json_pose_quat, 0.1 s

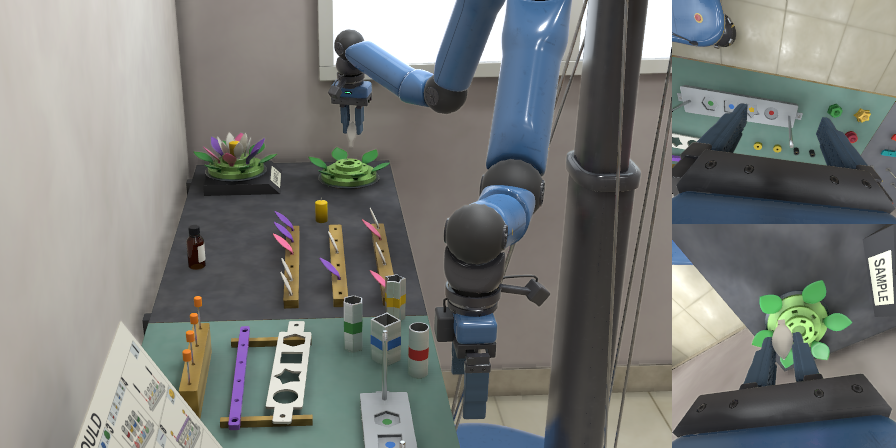R 358 -562 986, -3 -10 -99, 95 -32 0, 25. L 255 699 1029, 0 0 -100, 0 100 0, 94. Base. Camera 446 1746 1729, -2 -92 -40, -100 2 -1
{"right": {"position": [0.358, -0.562, 0.986], "rotation": [0.032, 0.812, 0.581, -0.045], "gripper": 0.025}, "left": {"position": [0.255, 0.699, 1.029], "rotation": [0.000, 0.000, -1.000, 0.000], "gripper": 0.094}, "base": [0.000, 0.000, 0.000]}

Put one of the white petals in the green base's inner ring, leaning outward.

{"right": {"position": [0.344, -0.618, 0.977], "rotation": [0.028, 0.892, 0.448, -0.057], "gripper": 0.023}, "left": {"position": [0.255, 0.699, 1.028]}}
